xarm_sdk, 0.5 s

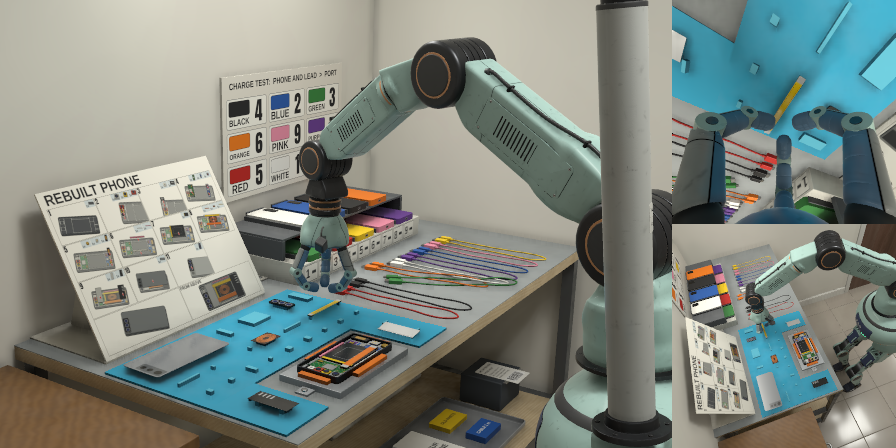R 582 -157 44, 1 0 -100, 100 0 1, 22, tips 0 -19 133, 16 9 133, -16 9 133. Base. Camera -320 1192 614, 53 -81 -26, -84 -55 1
arm.set_servo_cartesian([581.5, -156.9, 44.2, 179.7, 0.1, 89.9])
arm.set_gripper_position(131)
arm.move_thumb(0.0, -19.3, 133.0)
arm.move_index(16.4, 9.1, 132.5)
arm.move_middle(-16.3, 9.3, 132.9)
base.move(0.0, 0.0, 0.0)

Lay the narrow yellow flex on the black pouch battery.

arm.set_servo_cartesian([583.8, -156.0, 18.7, 179.8, 0.1, 89.4])
arm.set_gripper_position(129)
arm.move_thumb(0.0, -18.6, 133.1)
arm.move_index(15.9, 9.3, 132.5)
arm.move_middle(-15.5, 8.9, 132.6)
